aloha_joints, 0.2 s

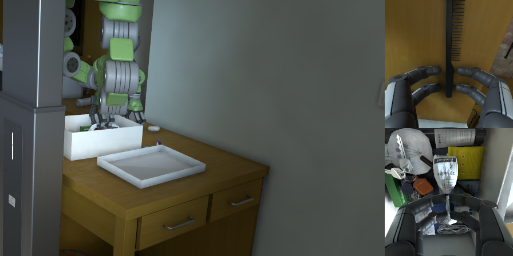R joints -61 -40 81 70 122 146 -83, 238 85 94, -1 -1 -100, -8 -100 1, 1, tips 18 -10 131, 18 7 132, -18 9 132, -18 -9 132. L joints 12 16 39 38 37 -112 -56, 582 306 -2, 0 0 -100, -16 99 0, 26, tips 18 21 130, 18 -21 131, -18 -21 131, -18 21 131. Torso joints 666. Base. Camera -852 -1431 603, 71 66 -25, 70 -71 11
[0.211, 0.281, 0.676, 0.655, 0.641, -1.961, -0.984, 0.20, 0.018, 0.021, 0.130, 0.018, -0.021, 0.131, -0.018, -0.021, 0.131, -0.018, 0.021, 0.131, -1.062, -0.707, 1.419, 1.222, 2.127, 2.541, -1.446, 0.01, 0.018, -0.010, 0.131, 0.018, 0.007, 0.132, -0.018, 0.009, 0.132, -0.018, -0.009, 0.132, 0.666, 0.000, 0.000, 0.000]

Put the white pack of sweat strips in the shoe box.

[0.210, 0.284, 0.670, 0.653, 0.636, -1.956, -0.985, 0.22, 0.018, 0.022, 0.130, 0.018, -0.023, 0.132, -0.018, -0.022, 0.132, -0.018, 0.021, 0.131, -1.063, -0.683, 1.334, 1.261, 2.178, 2.474, -1.393, 0.00, 0.018, -0.005, 0.128, 0.018, -0.001, 0.127, -0.018, 0.000, 0.127, -0.018, 0.000, 0.128, 0.666, 0.000, 0.000, 0.000]
